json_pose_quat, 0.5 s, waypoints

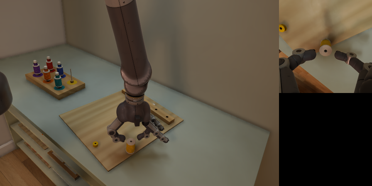R 412 -275 69, 0 0 -100, 67 -74 0, 42, tips 0 -34 158, 30 125 157, 0 32 160, -30 123 159. Base. Camera -55 -521 606, 76 37 -53, 49 -87 8
{"arm": {"position": [0.412, -0.275, 0.069], "rotation": [0.001, 0.934, 0.358, 0.000], "gripper": 0.042, "thumb": [0.000, -0.034, 0.158], "index": [0.030, 0.125, 0.157], "middle": [0.000, 0.032, 0.160], "ring": [-0.030, 0.123, 0.159]}, "base": [0.000, 0.000, 0.000]}

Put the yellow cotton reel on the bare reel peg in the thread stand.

{"arm": {"position": [0.413, -0.276, 0.045], "rotation": [0.002, 0.934, 0.358, 0.000], "gripper": 0.028, "thumb": [0.000, -0.029, 0.158], "index": [0.030, 0.124, 0.157], "middle": [0.000, 0.023, 0.160], "ring": [-0.030, 0.125, 0.156]}}
